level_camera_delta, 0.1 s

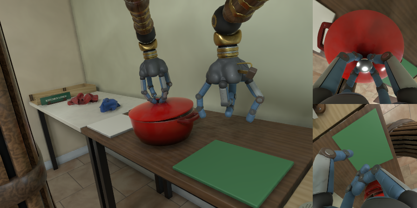R 202 237 647, -1 100 0, -85 -1 52, 124, tips 0 -60 179, -25 0 114, 0 84 179, 6 0 165. L -13 230 938, 9 100 4, 86 -9 50, 29, tips 0 23 179, 23 0 178, 1 -25 178, -24 0 178. Base. Camera 416, -3 26 96, 99 11 0

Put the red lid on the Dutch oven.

R500500500500500500501t500500500i500500500m500500500r500500500 L501502500498500505485t500484492i481500490m499520490r520500489 B500500500
